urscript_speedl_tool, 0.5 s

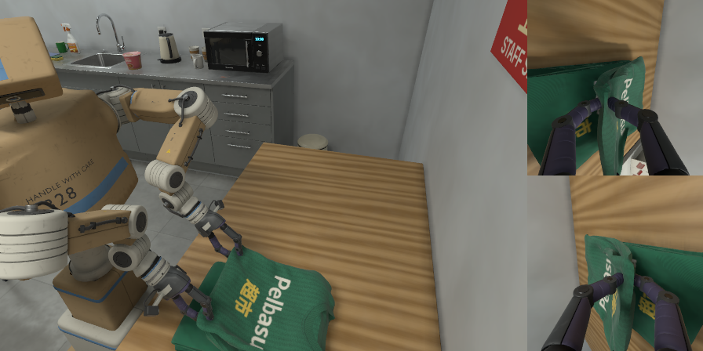R -148 679 436, 67 72 -21, -68 70 21, 2, tips 0 6 143, 0 25 145. L -91 678 626, 66 72 -21, 69 -70 -21, 2, tips 0 -5 143, 0 -23 144. Base. Camera 845, -2 56 83, 100 4 0

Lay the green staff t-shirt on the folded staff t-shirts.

speedl(in_tool([-0.001, 0.009, 0.001, 0.00, 0.00, 0.00]), a=5) # right
rq_move(255) # right
set_thumb([0.000, 0.000, 0.000]) # right
set_index([0.000, 0.000, 0.000]) # right
speedl(in_tool([-0.001, -0.009, 0.000, 0.00, 0.00, 0.00]), a=5) # left
rq_move(255) # left
set_thumb([0.000, 0.000, 0.000]) # left
set_index([0.000, 0.000, 0.000]) # left
set_base([0.000, 0.000, 0.000])
